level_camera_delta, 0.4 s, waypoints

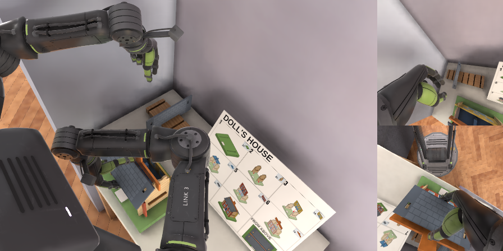R -132 807 399, 76 53 37, -42 84 -34, 90, tips 15 -4 124, 24 103 125, 7 98 126, -10 43 56, -22 42 51. L -63 584 589, 7 98 -16, -9 -16 -98, 17, tips 15 -31 124, 24 -63 125, 6 -63 126, -10 -40 66, -22 -39 60. Base. Camera 1744, 6 81 58, 100 -7 0

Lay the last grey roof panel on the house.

R498498499503500496506t501493499i500502500m500506500r500498506l500498506 L500500500500500500501t500500500i500500500m500500500r500500500l500500500
